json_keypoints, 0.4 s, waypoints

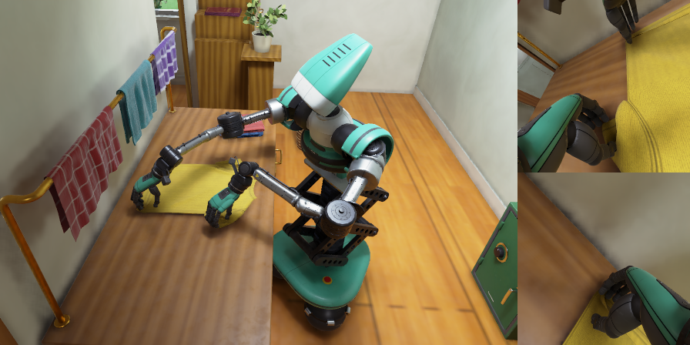R 779 -160 832, 0 -1 -100, 93 -38 0, 35, tips 15 22 124, 21 72 125, 4 72 125, -12 72 121, -28 74 109. L 583 34 828, 0 0 -100, -99 10 0, 35, tips 15 -22 124, 21 -72 125, 4 -72 125, -12 -72 122, -28 -74 109. Base. Camera 994 914 1737, -44 -68 -59, -85 53 2
{"right": {"points": [779.1, -159.1, 952.0, 754.1, -149.4, 831.9, 804.6, -170.0, 832.1], "thumb": [15.1, 22.3, 124.2], "index": [21.0, 71.9, 125.4], "middle": [3.9, 72.0, 125.4], "ring": [-12.3, 72.0, 121.2], "little": [-27.7, 73.6, 108.9]}, "left": {"points": [583.6, 34.3, 948.2, 556.1, 37.1, 828.3, 610.8, 31.5, 828.2], "thumb": [15.3, -21.8, 124.5], "index": [21.3, -71.7, 125.1], "middle": [3.7, -72.0, 125.2], "ring": [-12.1, -72.4, 121.8], "little": [-27.9, -74.0, 109.2]}, "base": [0.0, 0.0, 0.000]}

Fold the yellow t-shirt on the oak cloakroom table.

{"right": {"points": [779.9, -158.6, 936.9, 754.8, -148.7, 816.8, 805.4, -169.5, 816.9], "thumb": [15.0, 21.6, 124.2], "index": [20.9, 71.8, 125.2], "middle": [4.2, 71.9, 125.3], "little": [-27.7, 73.7, 108.9]}, "left": {"points": [583.4, 34.3, 932.5, 555.8, 37.3, 812.6, 610.5, 31.7, 812.5], "thumb": [15.2, -21.5, 124.1], "index": [20.7, -72.3, 125.2], "middle": [3.8, -72.0, 125.2], "ring": [-12.7, -72.1, 122.0], "little": [-27.8, -74.1, 109.2]}, "base": [0.1, 0.0, 0.000]}
